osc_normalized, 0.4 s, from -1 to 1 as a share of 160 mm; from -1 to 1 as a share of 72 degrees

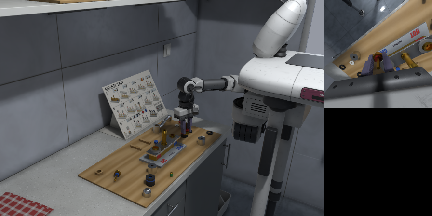R 541 -63 133, -4 -5 -100, 37 93 -6, 25. Base. Camera -73 1123 801, 50 -78 -39, -84 -55 3

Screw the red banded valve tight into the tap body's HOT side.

[0.305, 0.555, 0.176, 0.005, 0.074, 0.565, 1.00, 0.000, 0.000, 0.000]
